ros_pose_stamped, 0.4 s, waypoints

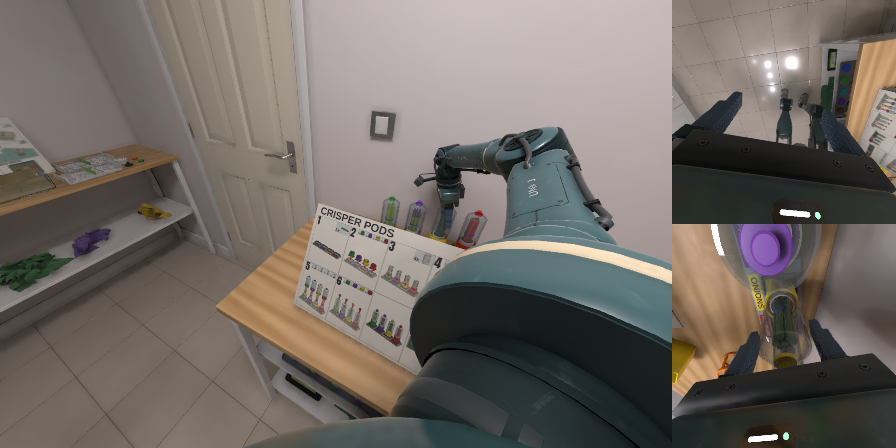R 322 -742 149, -18 -12 -98, 58 -81 0, 68. L 473 236 385, 0 0 -100, 0 -100 0, 110. Base. Head -41 36. Camera 95 -58 570, 61 -53 -58, -66 -75 0
right_pose: {position: {x: 0.3223, y: -0.7422, z: 0.1486}, orientation: {x: 0.946, y: 0.305, z: -0.103, w: 0.031}}
right_gripper: {position: 0.0679}
left_pose: {position: {x: 0.4726, y: 0.2358, z: 0.3850}, orientation: {x: -1.000, y: 0.000, z: 0.000, w: 0.000}}
left_gripper: {position: 0.1100}
base: {forward: 0.0000, left: 0.0000, turn_left: 0.000}
head: {pan: -0.716, tilt: 0.625}

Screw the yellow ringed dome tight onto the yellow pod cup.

right_pose: {position: {x: 0.3234, y: -0.7426, z: 0.1480}, orientation: {x: 0.848, y: 0.526, z: -0.058, w: 0.034}}
left_pose: {position: {x: 0.4725, y: 0.2359, z: 0.3850}, orientation: {x: -1.000, y: 0.000, z: 0.000, w: 0.000}}
base: {forward: -0.0003, left: -0.0001, turn_left: 0.000}
head: {pan: -0.718, tilt: 0.625}
